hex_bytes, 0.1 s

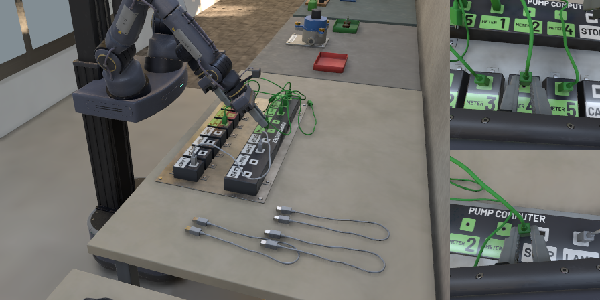R 120 656 1302, 64 77 -9, -13 -1 -99, 15. L 10 657 1460, 61 77 -21, -32 0 -95, 15. Base. Camera 754, 0 50 86, 100 0 0

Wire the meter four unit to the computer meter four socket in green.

7E17F8823800800800FFF7DE802826800800800FF3800800800
